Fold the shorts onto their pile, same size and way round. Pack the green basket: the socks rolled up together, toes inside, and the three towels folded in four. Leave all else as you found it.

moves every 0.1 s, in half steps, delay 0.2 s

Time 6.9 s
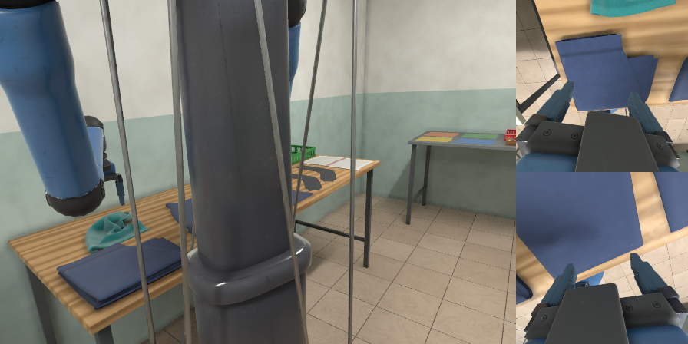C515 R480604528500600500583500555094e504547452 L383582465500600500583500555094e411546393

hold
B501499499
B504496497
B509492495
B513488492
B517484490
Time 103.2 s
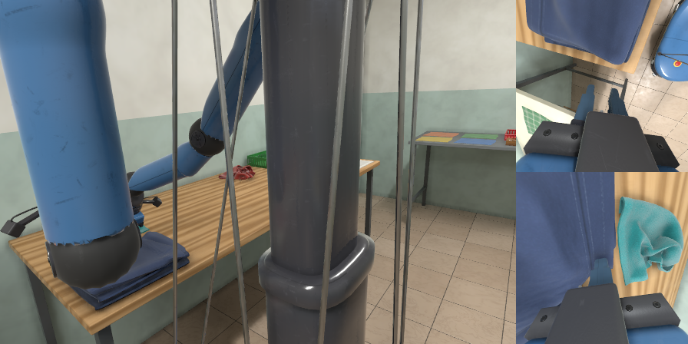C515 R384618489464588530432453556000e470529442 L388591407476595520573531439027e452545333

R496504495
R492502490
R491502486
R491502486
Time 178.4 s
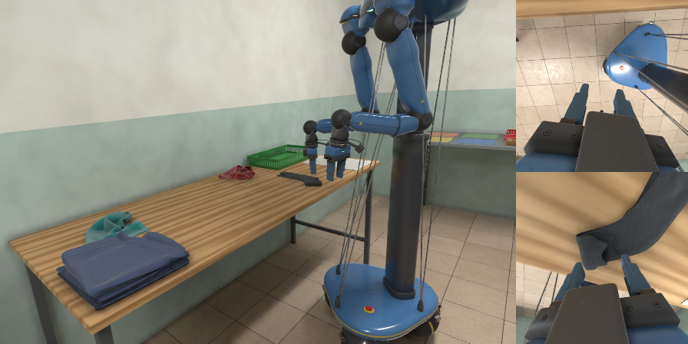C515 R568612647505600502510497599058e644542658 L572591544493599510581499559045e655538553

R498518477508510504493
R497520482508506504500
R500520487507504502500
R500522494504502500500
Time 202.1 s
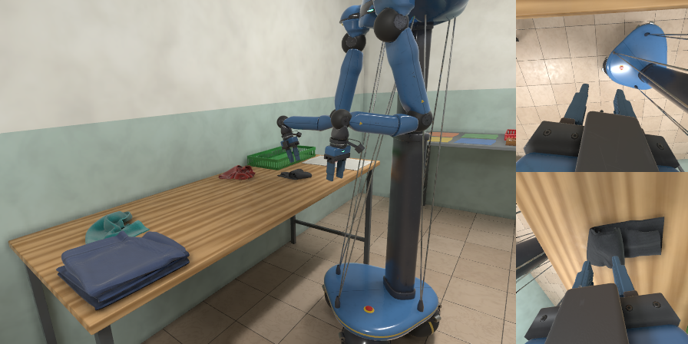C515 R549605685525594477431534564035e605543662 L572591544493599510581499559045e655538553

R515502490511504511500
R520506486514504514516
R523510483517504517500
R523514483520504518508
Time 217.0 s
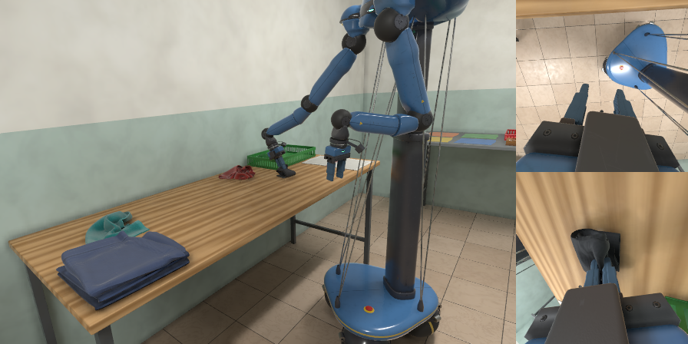C515 R532621699537588471430547554009e566521684 L572591544493599510581499559045e655538553

R507490495
R504484499501500502500
R493478505
R485474512503500501500
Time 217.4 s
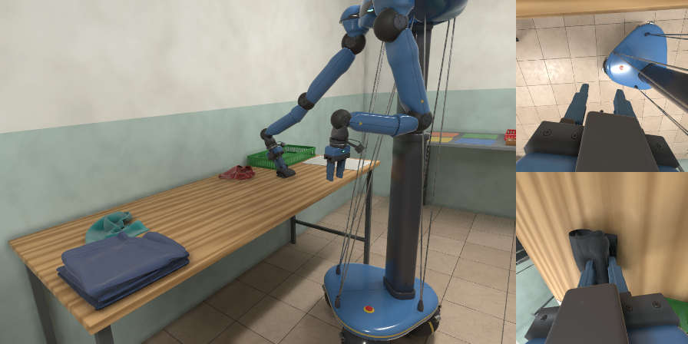C515 R532620699537588471430547554024e568523684 L572591544493599510581499559045e655538553

R483472513503500503505
R488474509504500505500
R497474503505500507512
R502474499507502508500
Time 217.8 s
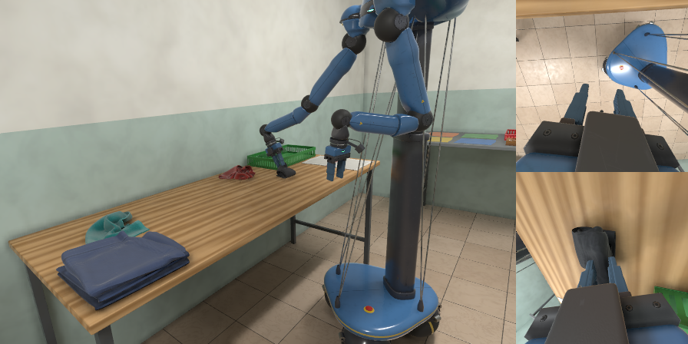C515 R529614701535590473429544555024e572527681 L572591544493599510581499559045e655538553

R505476496511502511508
R508476493512502515500
R510476492513502517505
R510480492513502517500
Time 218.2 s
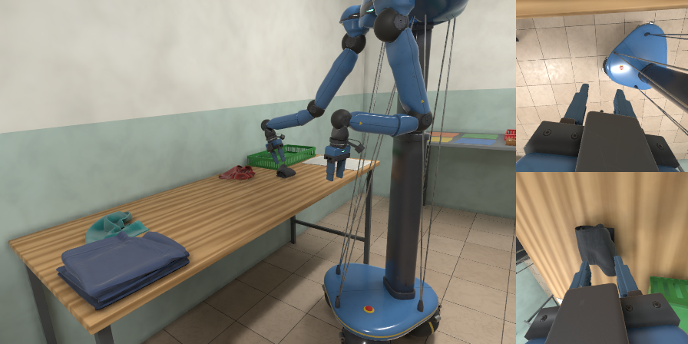C515 R529608701527594479427534559043e583535675 L572591544493599510581499559045e655538553

R512484491512502515500
R510488492509502512500
R505494496507502506500
R501498497
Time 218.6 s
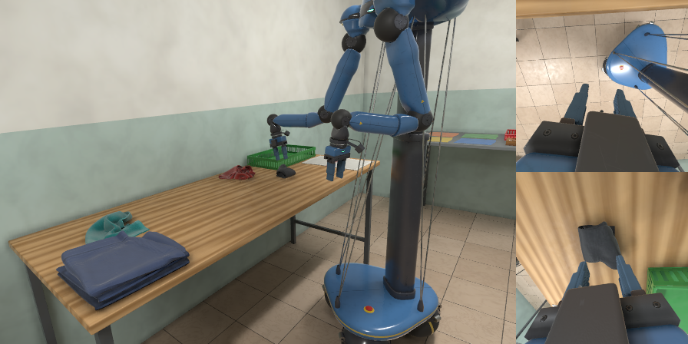C515 R532604699515598487424520563048e594540668 L572591544493599510581499559045e655538553

R501500497500500500500
R500500500
hold
hold
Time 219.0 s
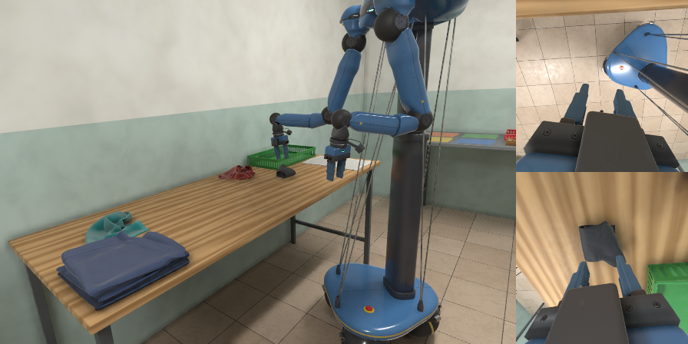C515 R532603698513599489425517563048e595541667 L572591544493599510581499559045e655538553

hold
hold
R501500497501498502507
R500502494504496505518
R500502489505494507500
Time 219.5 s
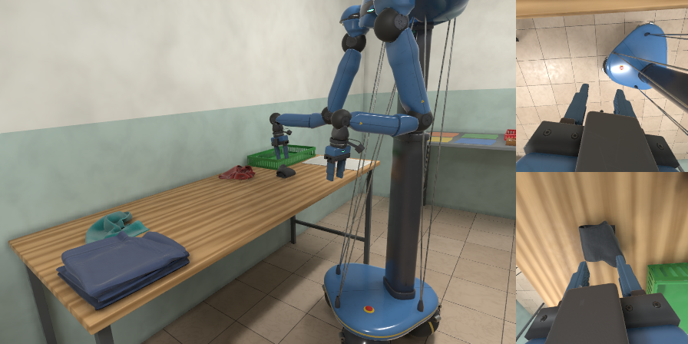C515 R532603699513599489424517563048e595541668 L572591544493599510581499559045e655538553

R503504486505492509525
R504504483508490510500
R504504482509488512510
R503504484508490510500
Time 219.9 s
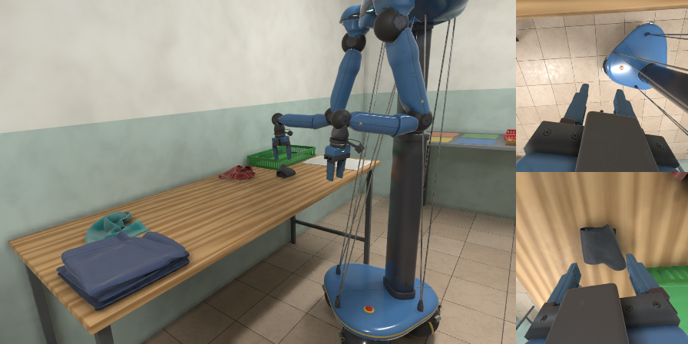C515 R533604696507600495420509559080e600542664 L572591544493599510581499559045e655538553

R502504489505492509504
R501502491504494505500
R500502494503496503500
hold
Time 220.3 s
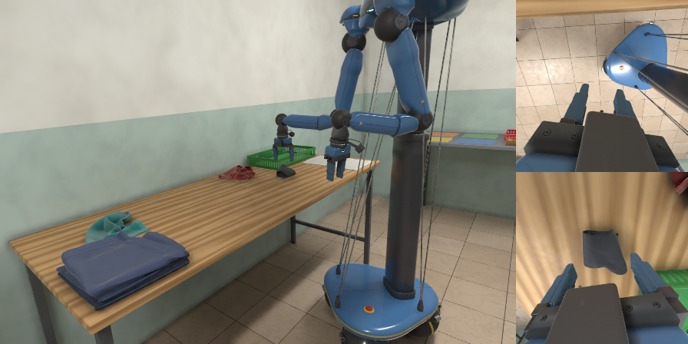C515 R533605693501600499416501554094e605544661 L572591544493599510581499559045e655538553

hold
hold
R500502500 L500504500
R500514500e502516499 L500516500e500516500
R500532500e502534499 L500530500e500534500
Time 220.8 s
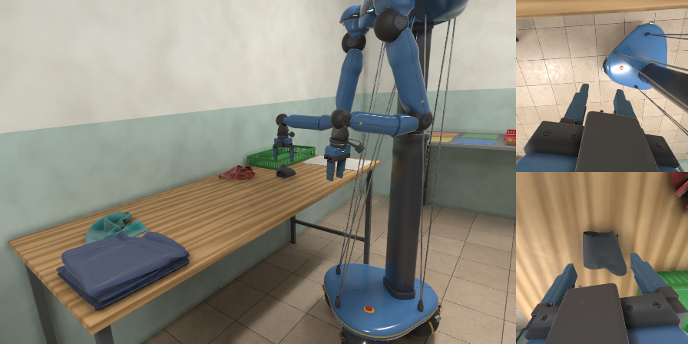C515 R533605692500600500415500553094e606544660 L572592544493599510581499559045e655538553

R502546499e502542499 L500544500e500542500
R500550500e500540500 L500550500e500540500
R500546500e500540500 L500546500e500540500
R500540500e500540500 L502540499e500540500
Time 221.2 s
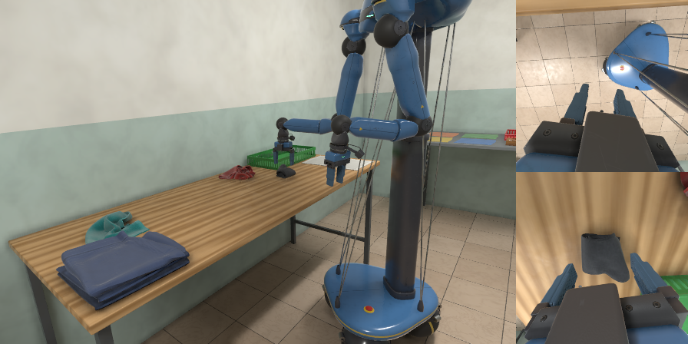C515 R533614692500600500415500553094e606552660 L572600544493599510581499559045e655546553

R500536500e502540499 L500538500e500540500
R500538500e500540500 L500538500e500540500
R500536500e500540500 L500536500e500540500
R500524500e502540499 L500524500e500538500
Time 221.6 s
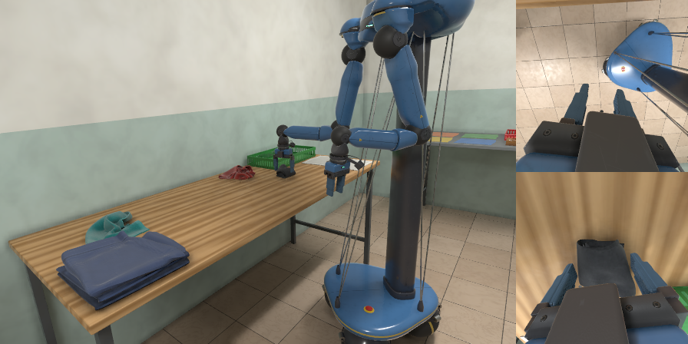C515 R533623692500600500415500553094e606561660 L572609544493599510581499559045e655555553

L500510500
R500502500
hold
hold
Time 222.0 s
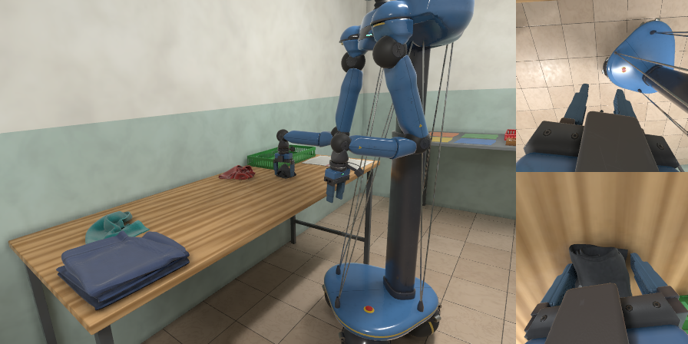C515 R533627692500600500415500553094e606566660 L572613544493599510581499559045e654560553

hold
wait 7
R500502500501500502493
R500504500501500502485
hold
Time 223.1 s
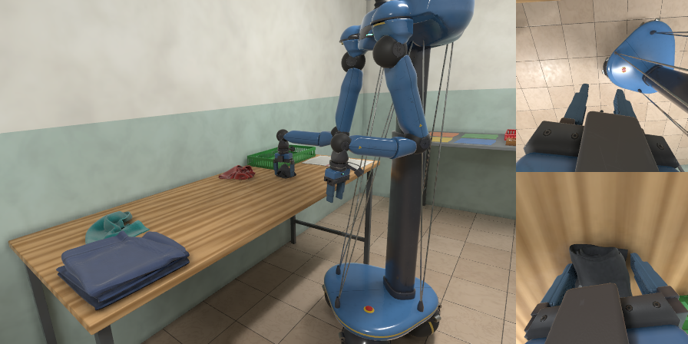C515 R533627692500600500415500553094e606566660 L572613544493599510581499559045e654560553

R501506502500500500483
hold
R498506501
hold
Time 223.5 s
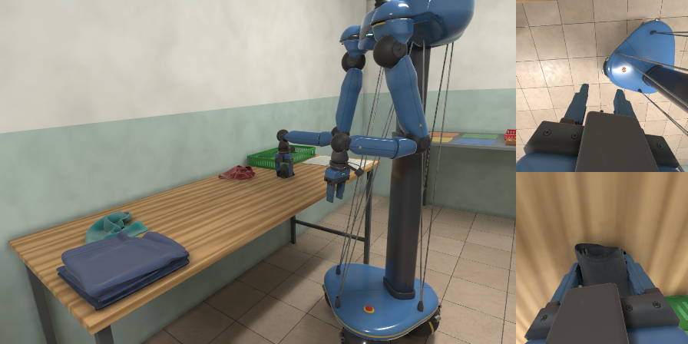C515 R533627692500600500415500553072e606566660 L572613544493599510581499559045e654560553

R498506501501500502490
R498506501501500502490
hold
hold
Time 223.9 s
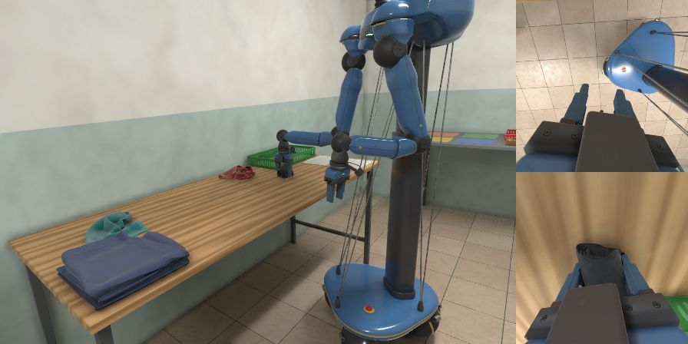C515 R533628692501600500415500553062e606566660 L572613544493599510581499559045e654560553

R499506503499500503492
hold
hold
hold
hold
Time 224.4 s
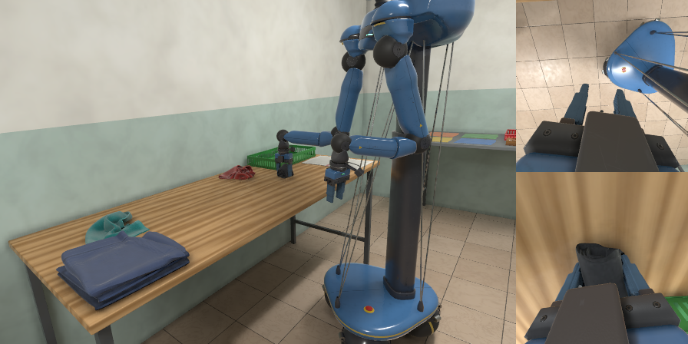C515 R533628692500600500415500553062e606566660 L572613544493599511581499559045e654560553

hold
R498506501501500502492
hold
hold
